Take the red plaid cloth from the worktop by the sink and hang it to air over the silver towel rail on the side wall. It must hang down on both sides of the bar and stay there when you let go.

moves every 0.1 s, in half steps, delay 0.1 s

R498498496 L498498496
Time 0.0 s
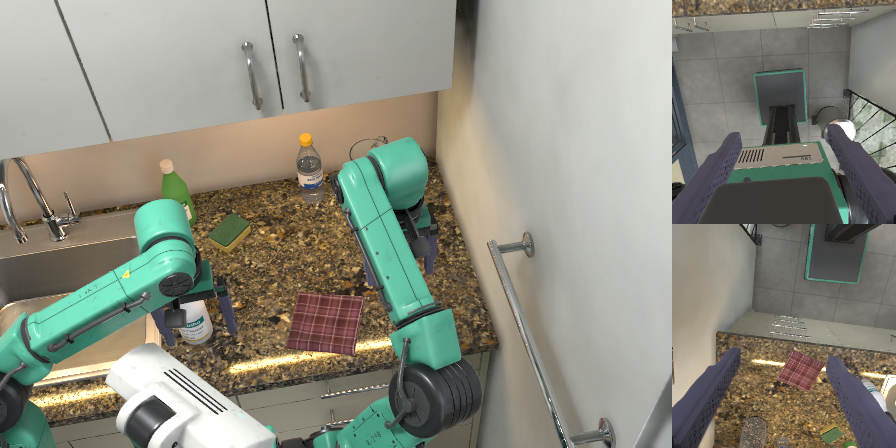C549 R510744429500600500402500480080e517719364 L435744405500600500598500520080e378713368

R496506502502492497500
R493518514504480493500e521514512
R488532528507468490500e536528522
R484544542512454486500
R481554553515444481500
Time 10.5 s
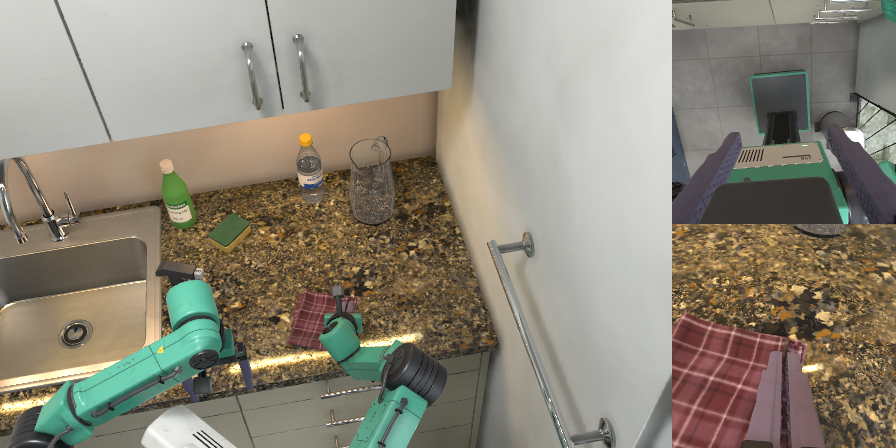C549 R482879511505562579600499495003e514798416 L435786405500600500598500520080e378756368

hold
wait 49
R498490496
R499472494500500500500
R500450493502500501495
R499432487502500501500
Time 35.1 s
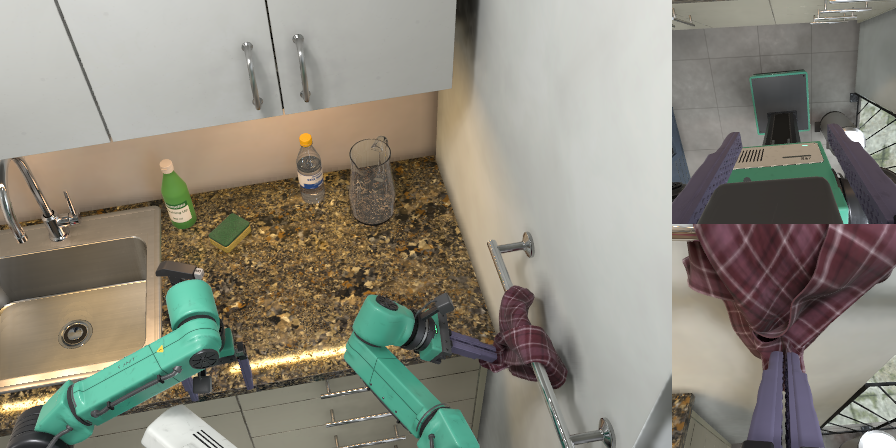C549 R551803428583555502502500400003e530773358 L435786405500600500598500520080e378756368

hold
hold
hold
hold
hold
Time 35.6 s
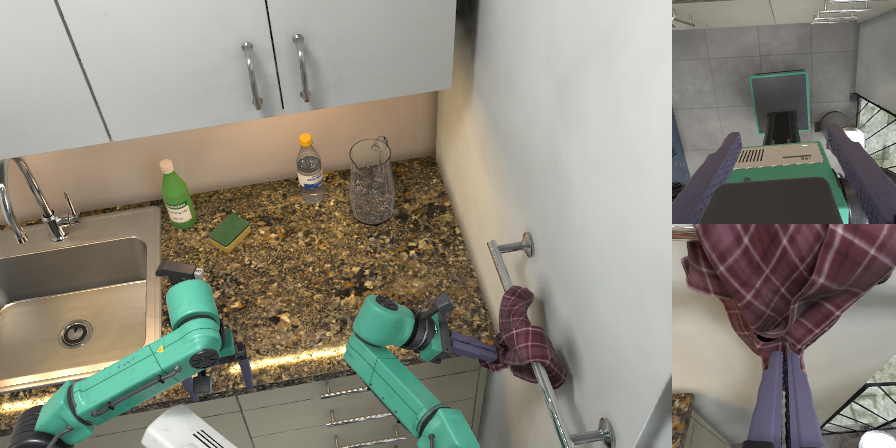C549 R551803428583555502502500400003e530773358 L435786405500600500598500520080e378756368

hold
hold
hold
hold
hold
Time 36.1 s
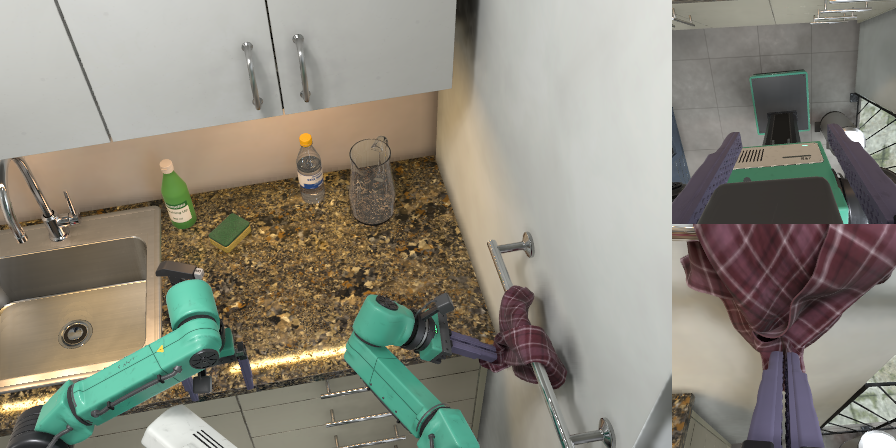C549 R551803428583555502502500400003e530773358 L435786405500600500598500520080e378756368

hold
R498498496500500500538
hold
hold
R499498497
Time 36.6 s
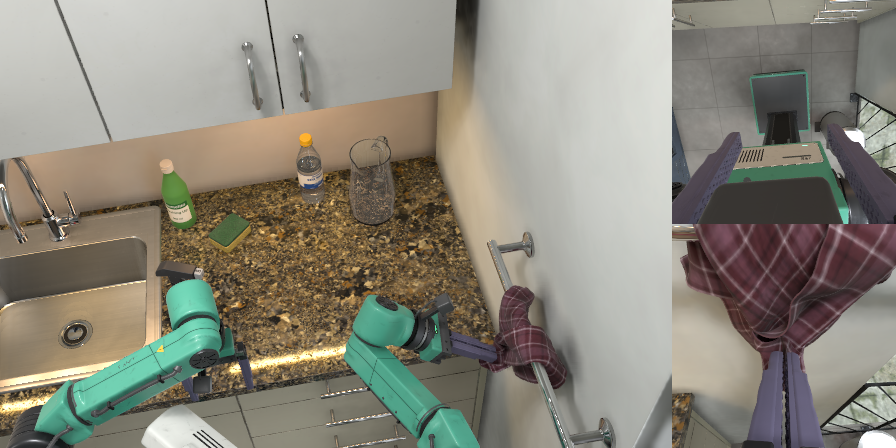C549 R551803428583555502502500400011e530773358 L435786405500600500598500520080e378756368

hold
hold
hold
hold
hold
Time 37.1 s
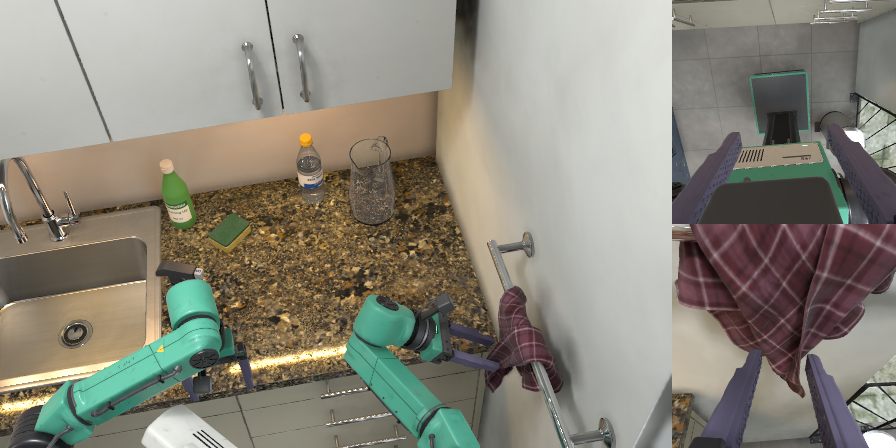C549 R551803428583556502502500400041e530773358 L435786405500600500598500520080e378756368

hold
hold
hold
hold
R486496495499500502500
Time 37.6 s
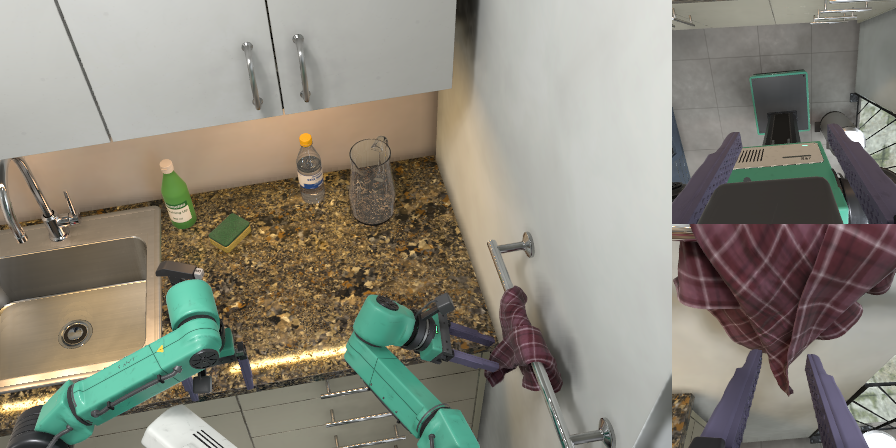C549 R551803428583556502502500400041e530773358 L435786405500600500598500520080e378756368

R473494494499500504500
R462490491500500507500
R452488489500500507500e482480502
R447488488499500509500e471470497
R447488488500500510500e476476500
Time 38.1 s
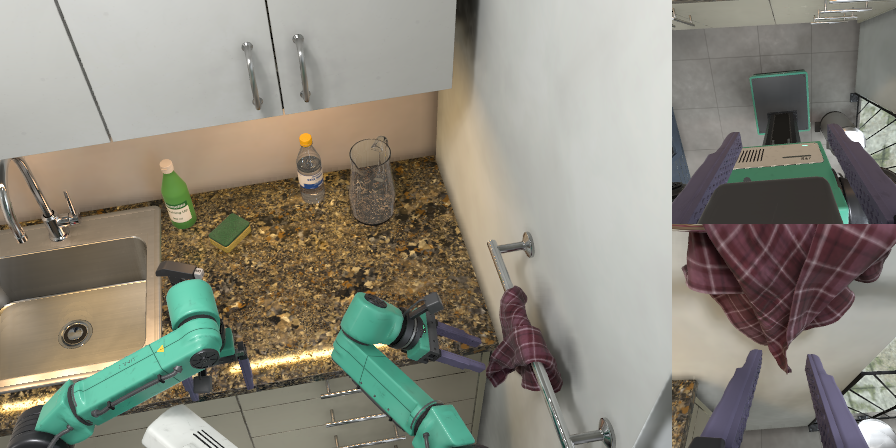C549 R543801427581559502502500400041e528771359 L435786405500600500598500520080e378756368

R458490491500500507500
R471494493499500504500
R485496497499500504500
R495498497501500503500
hold
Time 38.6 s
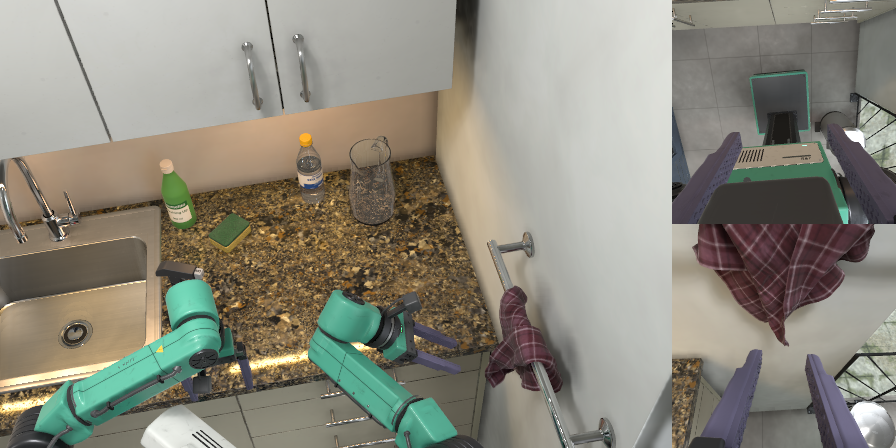C549 R534800425577564502503500400041e524767360 L435786405500600500598500520080e378756368

hold
hold
hold
hold
hold
